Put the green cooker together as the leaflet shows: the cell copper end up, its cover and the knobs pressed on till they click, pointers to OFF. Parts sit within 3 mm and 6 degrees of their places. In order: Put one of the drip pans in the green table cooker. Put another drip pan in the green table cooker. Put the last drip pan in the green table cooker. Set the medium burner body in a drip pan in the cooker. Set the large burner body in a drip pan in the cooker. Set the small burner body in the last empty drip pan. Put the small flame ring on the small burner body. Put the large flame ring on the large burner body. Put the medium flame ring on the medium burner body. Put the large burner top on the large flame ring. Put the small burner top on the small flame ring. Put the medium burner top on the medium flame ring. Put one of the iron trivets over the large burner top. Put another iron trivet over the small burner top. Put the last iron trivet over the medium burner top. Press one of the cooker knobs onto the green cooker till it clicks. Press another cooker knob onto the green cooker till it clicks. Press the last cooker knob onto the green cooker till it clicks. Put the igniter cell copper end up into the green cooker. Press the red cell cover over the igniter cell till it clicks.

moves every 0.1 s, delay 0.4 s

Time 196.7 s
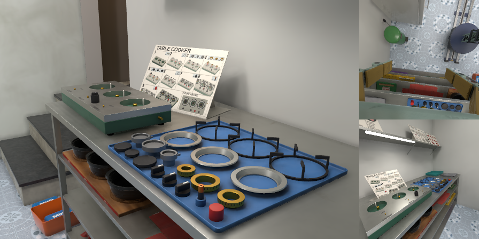C518 R428534344500600500443500582176e346385400

hold
B504500500
B516500500
B531500500
B544500500
B552500500
B556500500
B554500500
B546500500
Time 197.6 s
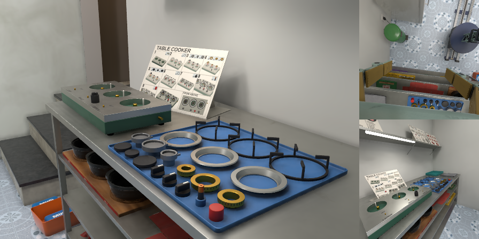C518 R435534349501600500443500582176e351385403

B533500500
B518500500
hold
hold
hold
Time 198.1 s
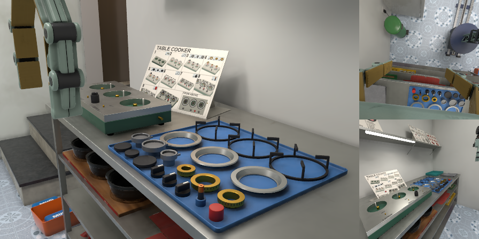C518 R459534365500600500443500582176e376385421

hold
hold
R503503510500500500478
R506507522
R511511536500499500500
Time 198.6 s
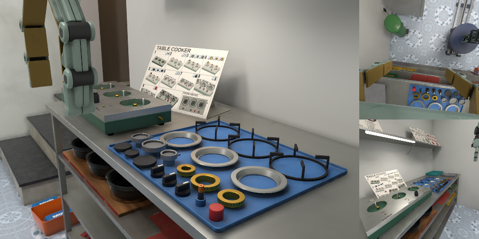C518 R459534366500600500443500582176e377385421

R513514544500498500500
R515516551500497500500
R515516553500496500500
R515516553501495500500
R515517553501495500500
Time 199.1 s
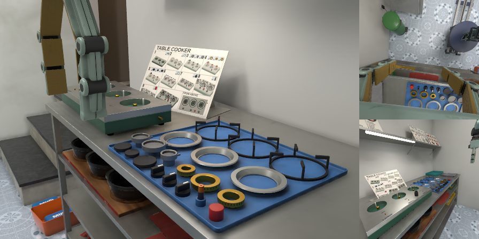C518 R463538379500600500442500582154e380385427

R516517553501495499500
R516517554502494499500
R515516554502494499500
R516516553502494500500
R515516554502494500500
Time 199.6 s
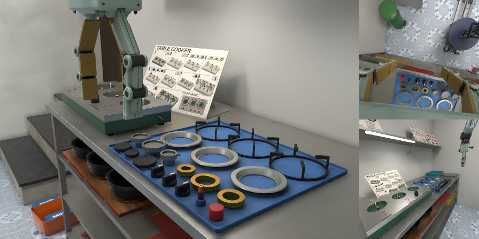C518 R470546404499600498436501577154e386385438

R516518553502494499500
R515517553502493499500
R515516553502493499500
R516517554502493499500
R516518554501494499500
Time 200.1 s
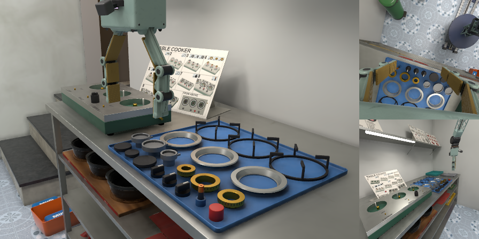C518 R478555432499600499429500570154e395388451

R516517553501494499500
R516517553502494499500
R516517553502494499500
R515517553502495499500
R515519553502495499500
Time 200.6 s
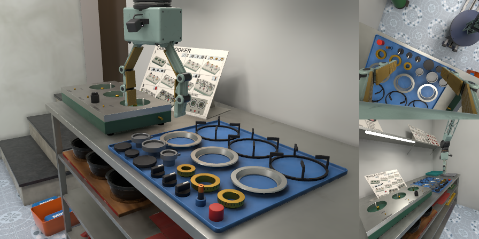C518 R487565463499600498420500560154e406395469

R516519552502495499500
R516521552502495499500
R516521551502496499500
R514523547501497499500
R512524541
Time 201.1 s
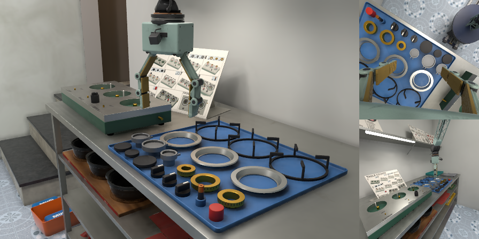C518 R494573488499600499415500553154e413402482

R509522529502499498500
R505518516
R502510506
hold
hold
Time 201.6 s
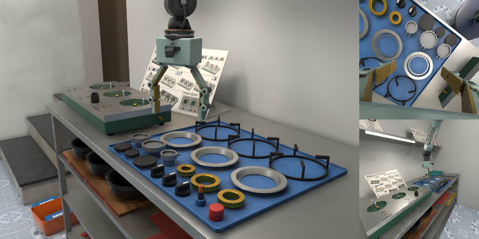C518 R501585513498600498412499548154e421414498

hold
hold
hold
R501510500
R502522499
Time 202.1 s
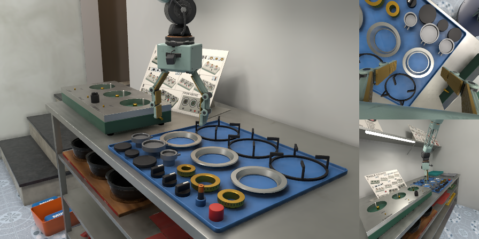C518 R501588516500600500412500548154e423417500

R503530499
R502529499500500500500
R501525500
R501520500
R500510500
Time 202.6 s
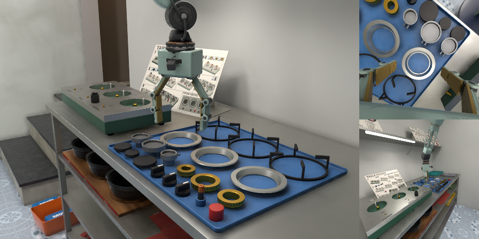C518 R502595515500600500412500548154e426419500

hold
hold
hold
hold
R500500500500500500476
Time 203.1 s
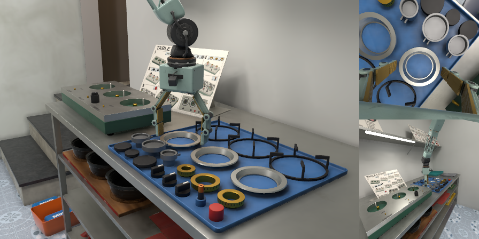C518 R502604515500600500412499548154e431427501

hold
hold
hold
hold
hold
R500490500
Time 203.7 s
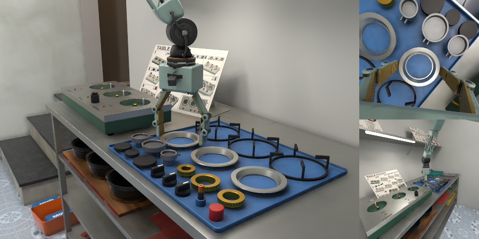C518 R502604515500600500412500548141e431427501

R499478502
R493464509
R487460519
R479463529
R473470537
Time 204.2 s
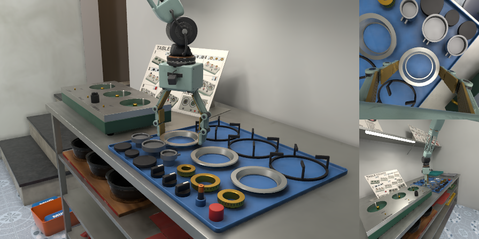C518 R502602515500600500412500548140e430426501

R469479543
R468483545
R467487546
R467489546
R467492546
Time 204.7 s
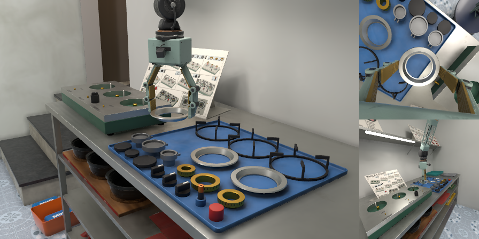C518 R491583531501600500412501548140e415410509

R467493546501501502500
R467495546
R467495547
R467495547
R467496547
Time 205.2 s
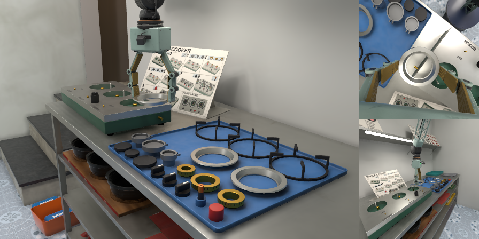C518 R474577555501600499413501548140e403403523

R466496547501500501500
R466496547
R466496547
R467496547
R467495547
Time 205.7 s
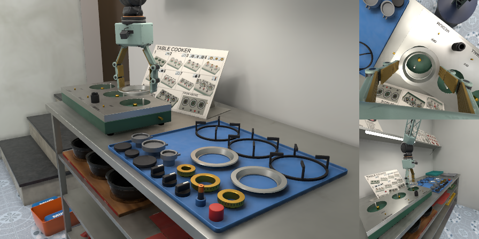C518 R456575579501600499413501549140e392400538

R467495546
R466496546
R467497547501501501500
R467498547
R467499547
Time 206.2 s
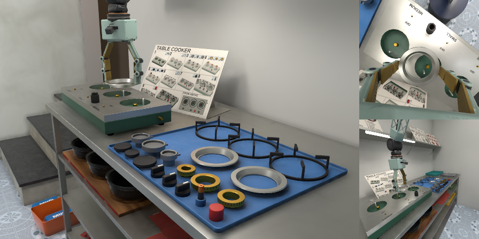C518 R440573601501600499413501549140e383399549

R467501546
R468503546
R471508541
R476511533
R486515520
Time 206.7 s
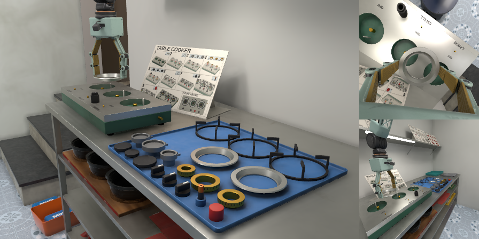C518 R421571628500600499413501550140e369402565

R494514508
R499509501
hold
hold
hold
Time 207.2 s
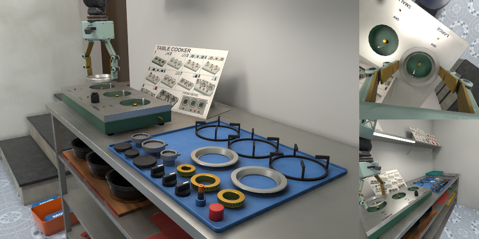C518 R410577642500600499413501550140e364407575

R501507500
R502514501
R501516501
R500512500
R500509500
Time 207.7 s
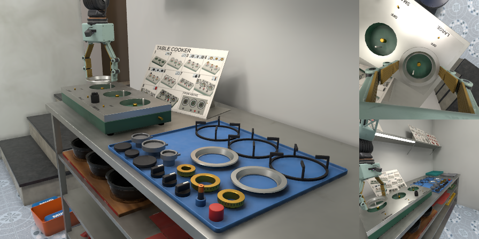C518 R410579642500600500413500550140e365408575

R500510500
R500507500
hold
hold
hold
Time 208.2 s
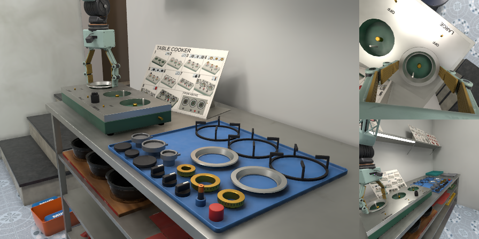C518 R411586642500600500413500550140e367412578

R500501500500500500513
hold
hold
hold
hold
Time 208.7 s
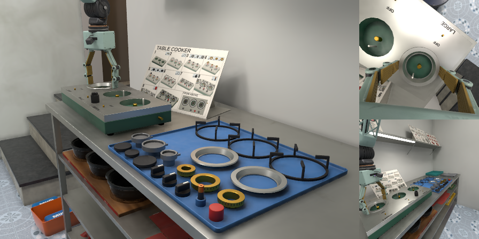C518 R411586642500600500413500550140e367412578

hold
R502490498
R505482492
R514480479
R524487466500501501500
R531492457500502501500
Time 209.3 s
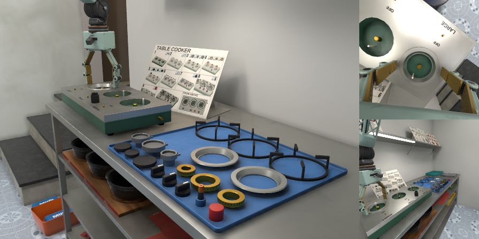C518 R411587642500600500413500550153e367412578

R532495454500503500500
R532497454499503500500
R533499454499503500500
R533501454499503500500
R533502454499504500500
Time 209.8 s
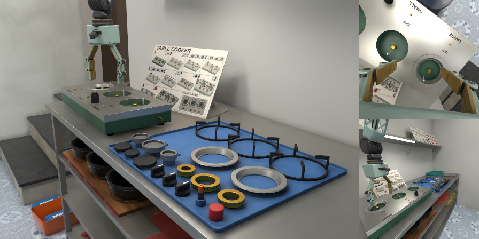C518 R420579630500600501414499551153e372406568

R533501454499504499500
R532502454498504499500
R532502454498504499500
R533503454499505499500
R533503454499505499500
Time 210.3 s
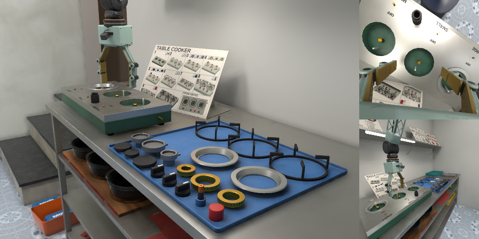C518 R437579606499600502417498556153e383403554

R533502454499505499500
R533502455498504499500
R533502454498504499500
R532502454499505499500
R532503454499505499500
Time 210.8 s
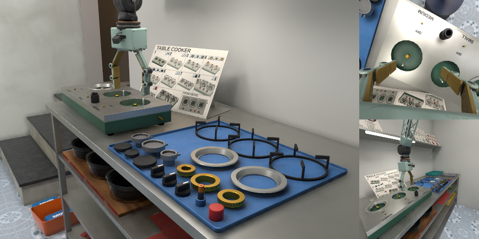C518 R456580579499600502422498563153e396403536

R533503454499505499500
R533503455498505499500
R533502454498505499500
R533502454499504499500
R532503454499504499500
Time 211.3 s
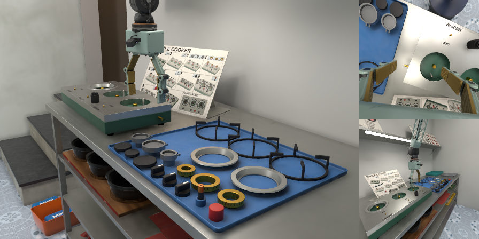C518 R473581555499600502428498569153e407406522

R532503454499504499500
R532503455499504498500
R533503454499504498500
R533504454499504499500
R533505454498504499500
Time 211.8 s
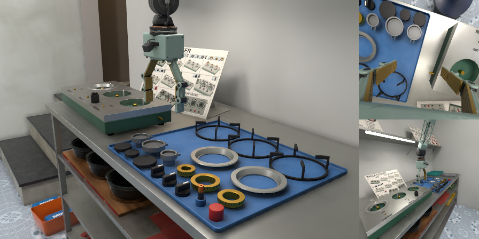C518 R489582533498600502433497574153e415410510

R532506455498504499500
R532508455499503498500
R533510454499503498500
R531513456499503498500
R529519461
